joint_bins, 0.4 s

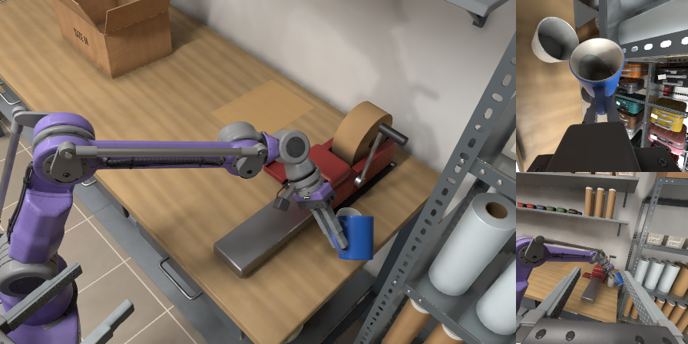R joints 45 -48 62 91 101 80, 218 -66 437, 55 83 -7, 83 -55 5, 80. L joints 18 18 96 43 63 20, 601 228 140, 52 -45 -73, 56 -46 68, 14. Torso joints 279. Camera 388 -335 954, 3 68 -73, 100 1 6

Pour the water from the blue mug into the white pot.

128 128 128 128 128 128 255 134 132 130 147 136 130 0 128
